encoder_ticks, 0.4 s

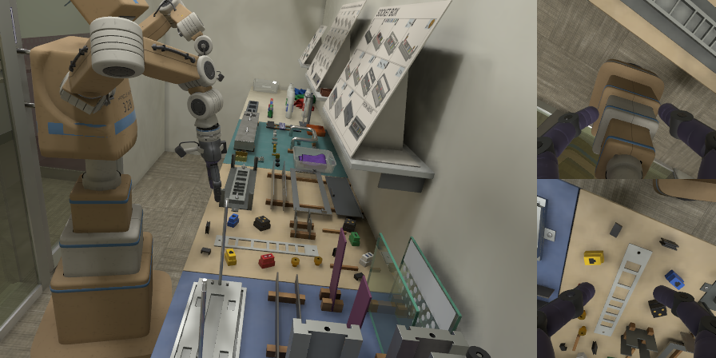R joints -29 123 31 122 -64 14 51, 352 -402 189, 16 2 -99, -7 100 1, 55, tips 0 -38 146, 0 34 147. L joints 136 10 -109 104 -68 39 -64, 346 109 273, 0 0 -100, 36 -93 0, 57, tips 0 39 146, 0 -35 147. Torso joints 472. Base. Camera 234 -1282 627, 26 88 -40, 96 -23 12
1716,3448,2400,3438,1319,2212,2628,55,0,-38,146,0,34,147,3595,2160,802,3229,1276,2496,1316,57,0,39,146,0,-35,147,472,0,0,2048

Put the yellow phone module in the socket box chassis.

1654,3367,2343,3394,1395,2089,2503,45,0,-32,145,0,32,146,3603,2234,793,3276,1253,2489,1380,46,0,34,146,0,-33,147,472,0,0,2048
